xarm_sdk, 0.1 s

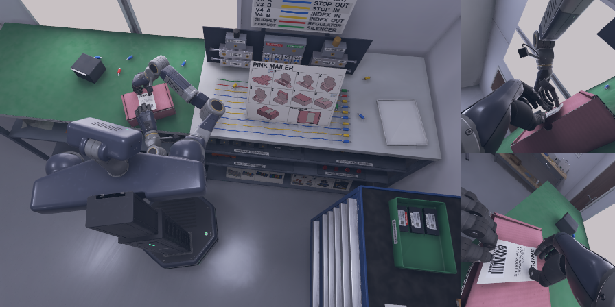R 546 9 939, 1 2 -100, 23 97 2, 29, tips 17 27 124, 21 71 125, 4 70 125, -12 70 121, -28 72 109. L 433 -16 961, 85 18 -50, -49 -10 -87, 15, tips 15 -31 124, 21 -62 125, 4 -62 125, -12 -62 122, -28 -65 109. Base. Camera -324 -330 2140, 38 -3 -92, -12 -99 -1
right.set_servo_cartesian([546.0, 8.6, 939.1, 178.7, 0.1, 166.7])
right.set_gripper_position(252)
right.move_thumb(17.4, 27.0, 123.6)
right.move_index(20.7, 70.7, 125.1)
right.move_middle(3.6, 70.3, 125.1)
right.move_ring(-12.2, 70.0, 121.3)
right.move_little(-27.7, 71.8, 109.2)
left.set_servo_cartesian([433.1, -15.9, 961.1, -119.8, -0.1, -78.2])
left.set_gripper_position(137)
left.move_thumb(14.6, -31.3, 124.4)
left.move_index(20.7, -61.7, 125.4)
left.move_middle(4.4, -61.8, 124.9)
left.move_ring(-12.4, -62.5, 121.7)
left.move_little(-28.1, -65.3, 109.3)
base.move(0.0, 0.0, 0.0)

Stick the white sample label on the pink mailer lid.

right.set_servo_cartesian([547.6, 5.5, 922.0, 179.9, -0.1, 166.9])
right.set_gripper_position(287)
right.move_thumb(12.9, 27.0, 124.1)
right.move_index(21.2, 70.7, 125.6)
right.move_middle(3.5, 71.0, 125.7)
right.move_little(-27.7, 71.6, 109.2)
left.set_servo_cartesian([429.5, -7.0, 965.5, -121.6, 0.3, -78.5])
left.set_gripper_position(245)
left.move_thumb(15.1, -23.8, 124.4)
left.move_index(20.7, -69.7, 125.4)
left.move_middle(4.4, -69.8, 124.9)
left.move_ring(-12.4, -70.5, 121.7)
left.move_little(-27.1, -72.3, 109.3)
base.move(-0.1, 0.0, 0.0)
